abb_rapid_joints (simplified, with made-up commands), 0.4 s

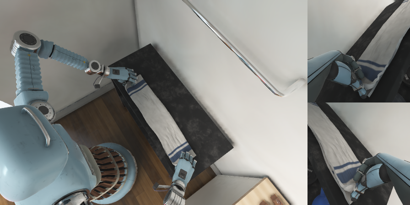R joints -1 50 -2 118 56 -51 -8, 462 -249 29, -1 0 -100, 87 49 -1, 32, tips 16 65 127, 25 113 127, 7 114 127, -11 114 122, -28 116 107. L joints 46 94 -80 113 -21 -5 103, 470 310 29, 0 0 -100, -88 47 0, 32, tips 16 -65 127, 25 -113 127, 7 -114 127, -11 -114 122, -27 -117 106. Torso joints 333. Camera 328 -191 1015, 20 29 -94, 83 -55 0
T_ROB_R: MoveAbsJ [-1.0,50.1,-2.1,118.5,55.6,-51.0,-8.1], v10, fine, tool0;
T_ROB_R: g_MoveTo 32.3;
T_ROB_R: Set_thumb [16.0,64.8,126.9];
T_ROB_R: Set_index [24.6,113.3,127.2];
T_ROB_R: Set_middle [6.7,113.9,127.2];
T_ROB_R: Set_ring [-11.2,114.1,122.3];
T_ROB_R: Set_little [-27.5,116.1,106.6];
T_ROB_L: MoveAbsJ [46.2,94.4,-80.5,112.6,-20.8,-5.1,103.1], v10, fine, tool0;
T_ROB_L: g_MoveTo 31.6;
T_ROB_L: Set_thumb [16.2,-65.3,126.6];
T_ROB_L: Set_index [24.7,-113.4,127.0];
T_ROB_L: Set_middle [6.6,-113.5,127.2];
T_ROB_L: Set_ring [-11.3,-114.4,122.2];
T_ROB_L: Set_little [-27.4,-116.7,106.1];
Set_torso [333.4];

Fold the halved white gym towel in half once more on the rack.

T_ROB_R: MoveAbsJ [-5.7,51.0,-0.1,121.5,56.3,-49.7,-8.4], v60, fine, tool0;
T_ROB_R: g_MoveTo 31.7;
T_ROB_R: Set_thumb [15.7,64.4,126.1];
T_ROB_R: Set_index [24.6,113.1,127.1];
T_ROB_R: Set_middle [6.7,113.7,127.2];
T_ROB_R: Set_ring [-11.1,114.2,122.2];
T_ROB_R: Set_little [-27.5,116.3,106.5];
T_ROB_L: MoveAbsJ [35.3,96.5,-70.9,115.3,-25.0,-5.3,105.4], v150, fine, tool0;
T_ROB_L: g_MoveTo 31.2;
T_ROB_L: Set_thumb [16.2,-64.5,126.5];
T_ROB_L: Set_index [24.7,-114.1,127.3];
T_ROB_L: Set_middle [6.0,-114.3,126.8];
T_ROB_L: Set_ring [-11.3,-114.3,121.9];
T_ROB_L: Set_little [-27.9,-117.1,105.7];
